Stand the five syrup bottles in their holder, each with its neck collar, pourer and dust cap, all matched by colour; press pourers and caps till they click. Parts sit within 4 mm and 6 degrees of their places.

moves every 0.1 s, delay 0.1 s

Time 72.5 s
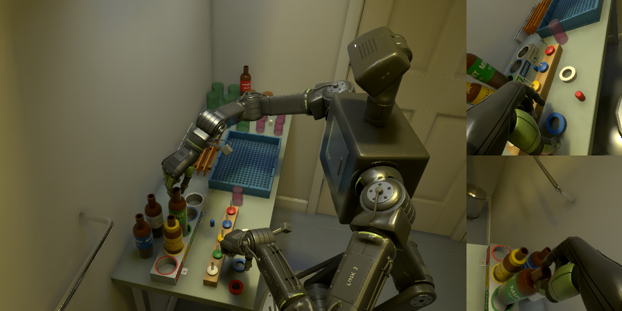C539 R464702454485598486428479434009t515530625i515563625m507545563r490543556l478542551e520685542 L510742427500600500553500415041t515492624i515415625m506457574r490460566l479461559e550682337

hold
hold
R502500500500500499500
R503501500501500499500
R504501500501500499500
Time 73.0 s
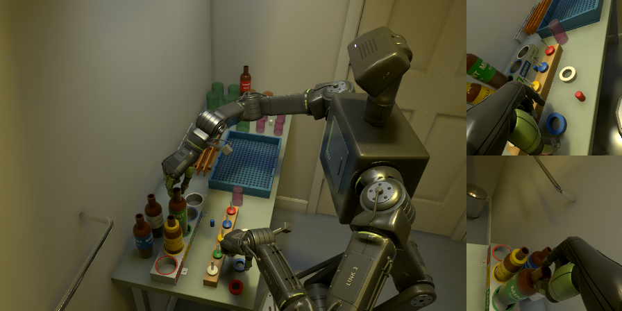C539 R465702454486598486428480433009t515530625i515563625m507545563r490543556l478542551e520685542 L510742427500600500553500415041t515492624i515415625m506457574r490460566l479461559e550682337

R504500499501500499500
R504501499501500499500
R503502500501500499500
R502504500
R502505501
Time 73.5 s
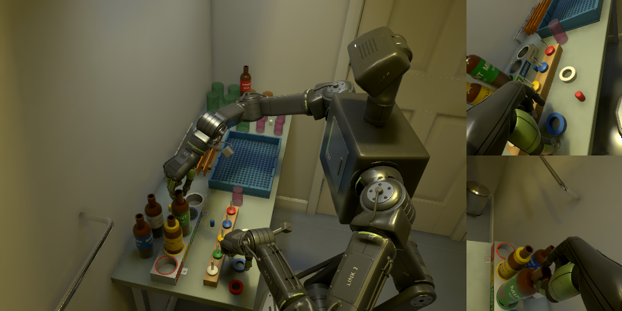C539 R466704453487598488428483433009t515530625i515563625m507545563r490543556l478542551e520685541 L511742427500600500553500415041t515492624i515415625m506457574r490460566l479461559e550682337

hold
R502502501
hold
hold
R501497501
R501493501
